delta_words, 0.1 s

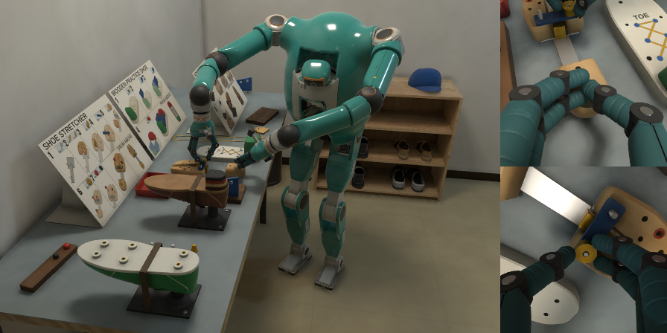R -169 779 1502, 0 100 0, -89 0 -45, 16, tips 0 -16 146, 12 16 147, -12 17 146. L -39 772 1451, -68 61 41, 51 0 86, 0, tips 0 6 145, 12 -3 146, -12 -3 146. Base. Camera 834, 0 48 88, 100 0 0

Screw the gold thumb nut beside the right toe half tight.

R near 1 close 4t500500499i500499500m500496500 L right 1 down 4 tipaway 0t500498499i500503499m500501500 B500500500
